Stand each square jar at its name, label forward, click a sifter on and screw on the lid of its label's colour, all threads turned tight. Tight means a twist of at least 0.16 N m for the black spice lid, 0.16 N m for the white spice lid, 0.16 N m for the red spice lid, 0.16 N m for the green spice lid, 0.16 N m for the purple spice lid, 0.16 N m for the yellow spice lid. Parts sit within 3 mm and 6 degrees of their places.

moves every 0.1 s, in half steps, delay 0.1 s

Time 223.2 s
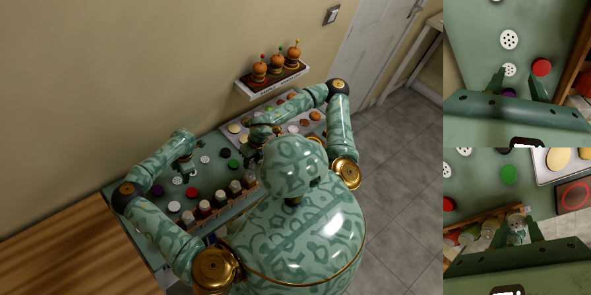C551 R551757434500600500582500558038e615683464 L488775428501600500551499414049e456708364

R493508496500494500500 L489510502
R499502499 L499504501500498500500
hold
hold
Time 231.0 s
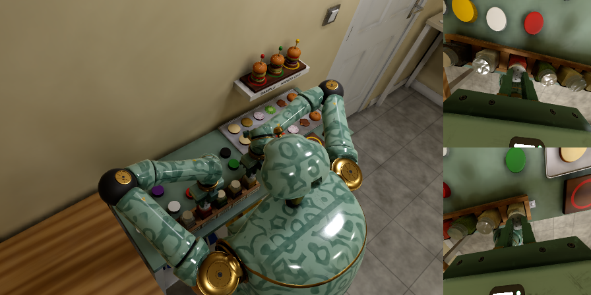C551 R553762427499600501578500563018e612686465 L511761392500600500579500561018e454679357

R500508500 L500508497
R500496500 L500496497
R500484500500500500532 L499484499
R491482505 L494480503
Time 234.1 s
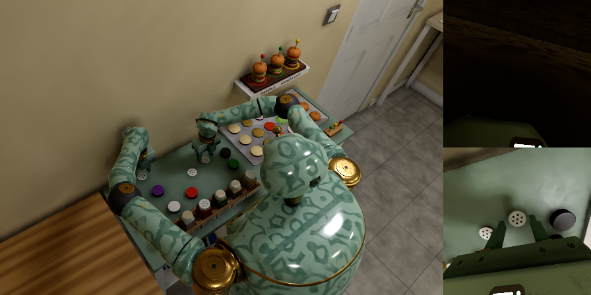C551 R510783458500600500578500563050e578701460 L450780433500600499579500561050e454706363

R500510500500500500482 L500530500500500500500
R500502500 L500522500
L503510500500500500482
L501502499
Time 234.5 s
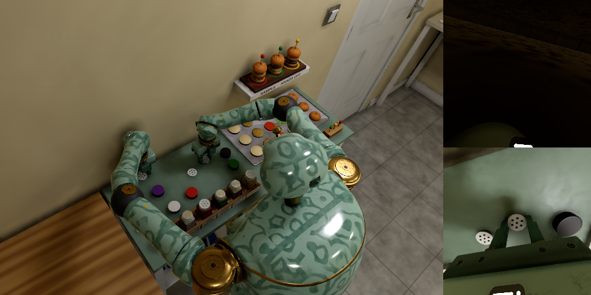C551 R509786458500600500578500563038e577703460 L450785433501600500579500561050e456710364

R501498499500500500494
hold
hold
R500494497 L500498500500500500493
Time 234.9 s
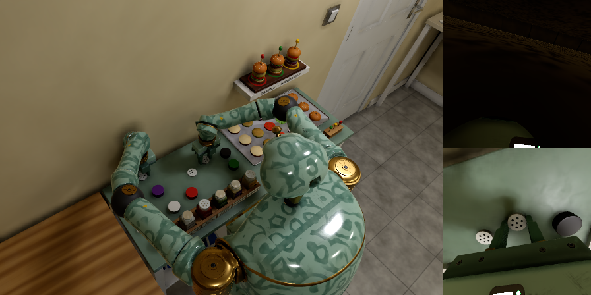C551 R510786458500600500578500563038e577703460 L450786433501600500579500561038e455710364

R502488490 L500496500500500500504
R508474465 L503492497
R513460435 L506486489
R520442404 L518468464
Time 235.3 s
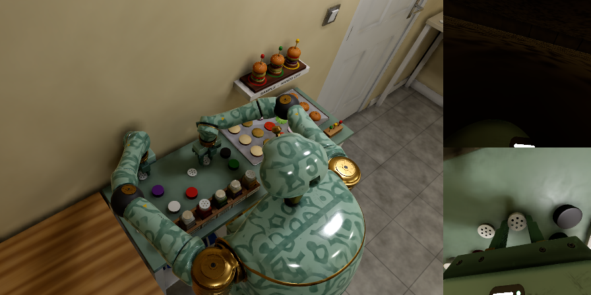C551 R511783453500600500578500563038e578701460 L450785433501600500579500561038e455709364

R523428385 L533450436
R527420376 L547430410
R527424376 L556418393e452424411
R526436379 L559418384499500499500e462424410
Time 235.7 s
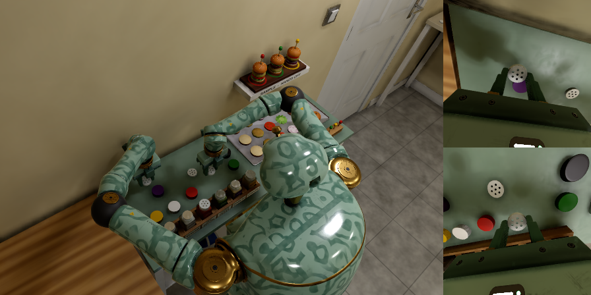C551 R515768430499600501578500563038e579692460 L457774419500600501579500561038e447701352

R523450388 L559426384
R518468417 L559446384
R510482449 L557464386
R505492476 L557482389
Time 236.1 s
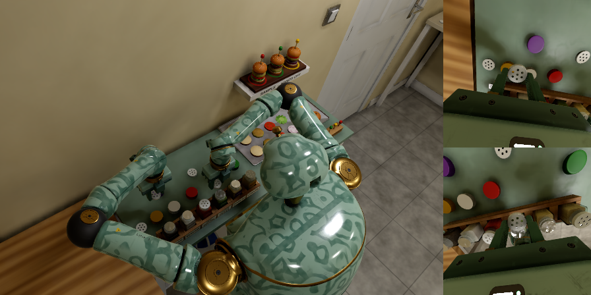C551 R520759411500600500578500563038e575685456 L469760396500600501579499561038e440687333

L554490397
L541494421
R500500500 L527496450
L513498476
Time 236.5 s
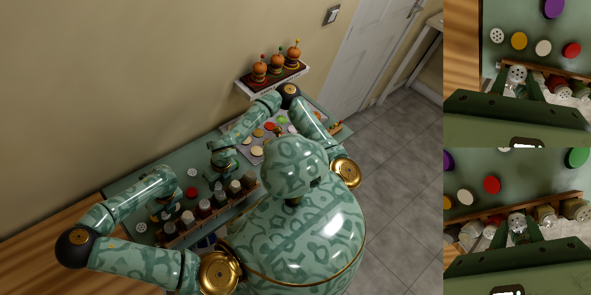C551 R520758409500600500578500563038e574685456 L479758377500600501579500561038e439684320

hold
hold
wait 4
R506500492 L505500490
R512500483 L508500482
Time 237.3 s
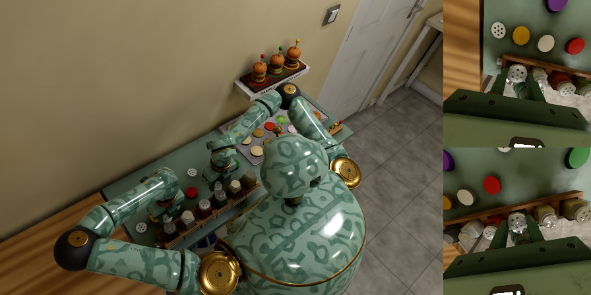C551 R520759409500600500578500563038e573685456 L480758375500600500579500561038e439684319

R518502478 L512502475
R516504476 L512504472
R513508482 L511508479
R509510489 L506510486
